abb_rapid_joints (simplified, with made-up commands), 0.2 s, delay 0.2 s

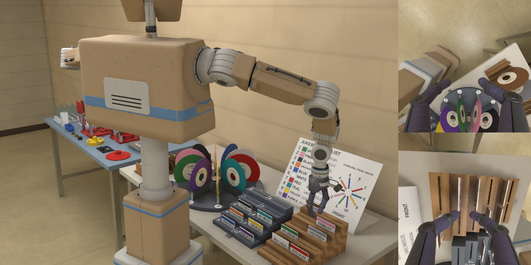R joints 53 66 -98 80 -45 -8 -58, 283 -510 156, 3 -1 -100, -94 34 -3, 18, tips 0 -17 146, 0 17 147. L joints 65 73 -79 117 -83 -9 -12, 266 416 311, -5 -3 -100, 82 58 -6, 52, tips 0 34 146, 0 -34 146. Torso joints 738. Base. Camera -1020 -877 880, 79 53 -31, 55 -83 -1
T_ROB_R: MoveAbsJ [52.7,66.2,-97.6,79.7,-44.5,-7.8,-58.5], v10, fine, tool0;
T_ROB_R: g_MoveTo 18.0;
T_ROB_R: Set_thumb [0.0,-17.4,146.5];
T_ROB_R: Set_index [0.0,17.2,146.5];
T_ROB_L: MoveAbsJ [65.0,72.6,-78.6,116.5,-82.5,-9.0,-12.3], v10, fine, tool0;
T_ROB_L: g_MoveTo 52.3;
T_ROB_L: Set_thumb [0.0,34.5,145.7];
T_ROB_L: Set_index [0.0,-34.4,146.4];
Set_torso [738.1];
Set_base [0.0,0.0,0.0];

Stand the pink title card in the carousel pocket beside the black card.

T_ROB_R: MoveAbsJ [51.0,66.4,-98.0,72.7,-40.9,-3.5,-63.6], v150, fine, tool0;
T_ROB_R: g_MoveTo 18.3;
T_ROB_R: Set_index [0.0,17.6,146.5];
T_ROB_L: g_MoveTo 52.4;
T_ROB_L: Set_thumb [0.0,34.4,145.3];
T_ROB_L: Set_index [0.0,-33.7,146.3];
Set_base [0.0,-0.1,0.0];
